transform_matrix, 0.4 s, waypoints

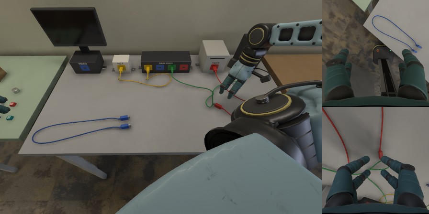R 228 -508 80, -1 19 -98, -8 98 19, 23, tips 19 -20 131, 19 20 131, -19 20 131, -19 -20 131. L 489 173 263, 0 0 -100, 0 -100 0, 112, tips 19 66 131, 19 -66 131, -19 -66 131, -19 66 131. Base. Head -40 55. Camera 107 -48 527, 44 -37 -82, -64 -77 0
right matrix: -0.997 -0.075 -0.015 0.228 -0.077 0.979 0.187 -0.508 0.001 0.187 -0.982 0.080; gripper: 0.023; thumb: 0.019 -0.020 0.131; index: 0.019 0.020 0.131; middle: -0.019 0.020 0.131; ring: -0.019 -0.020 0.131
left matrix: 1.000 0.000 -0.003 0.489 0.000 -1.000 0.001 0.173 -0.003 -0.001 -1.000 0.263; gripper: 0.112; thumb: 0.019 0.066 0.131; index: 0.019 -0.066 0.131; middle: -0.019 -0.066 0.131; ring: -0.019 0.066 0.131
base: 0.000 0.000 0.000
head: -0.698 0.961

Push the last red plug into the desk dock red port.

right matrix: -0.972 -0.228 -0.059 0.209 -0.236 0.942 0.238 -0.492 0.001 0.245 -0.970 0.071; gripper: 0.024; index: 0.019 0.020 0.132
left matrix: 1.000 0.000 -0.003 0.489 0.000 -1.000 0.000 0.173 -0.003 0.000 -1.000 0.263
